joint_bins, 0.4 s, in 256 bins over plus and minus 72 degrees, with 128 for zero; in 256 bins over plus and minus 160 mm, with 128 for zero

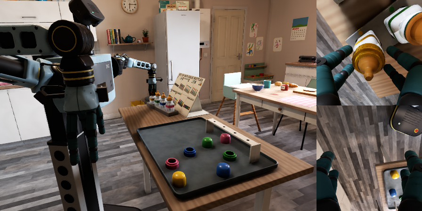R joints 46 124 -38 123 -64 88 80, 291 -448 294, 0 0 -100, -34 94 0, 112, tips 19 -66 131, 19 66 131, -19 66 131, -19 -66 131. L joints 78 109 -99 58 -75 75 -138, 167 757 116, 0 0 -100, 8 -100 0, 54, tips 18 35 131, 19 -35 131, -19 -35 130, -19 35 131. Torso joints 732. Base. Camera 528 -804 492, -19 94 -29, 98 19 -5

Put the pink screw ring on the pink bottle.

128 128 128 128 128 128 128 255 128 128 128 128 128 128 128 128 128 128 128 128 124 135 144 138 121 139 133 123 128 127 128 128 128 128 128 128 128 128 128 128 128 128 128 128
